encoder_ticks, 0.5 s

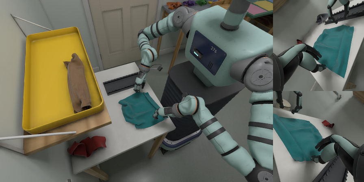R joints 31 49 -45 136 54 -88 74, 372 -100 58, -2 11 -99, 89 46 3, 25, tips 13 20 104, 18 58 105, 4 58 105. L joints 45 58 -65 141 46 -84 94, 350 102 57, -2 -11 -99, -91 42 -3, 26, tips 13 -21 105, 18 -59 105, 3 -59 105. Torso joints 227. Base. Camera 613 335 709, -26 -53 -80, -91 41 3
2397,2602,1536,3598,2658,1049,2885,25,13,20,104,18,58,105,4,58,105,2556,2711,1311,3656,2571,1090,3119,26,13,-21,105,18,-59,105,3,-59,105,227,0,0,2048

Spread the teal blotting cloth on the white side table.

2360,2531,1494,3600,2587,970,2982,26,13,20,104,18,59,105,4,58,105,2495,2652,1286,3668,2523,1001,3208,27,13,-20,105,18,-59,106,4,-59,105,227,0,0,2048
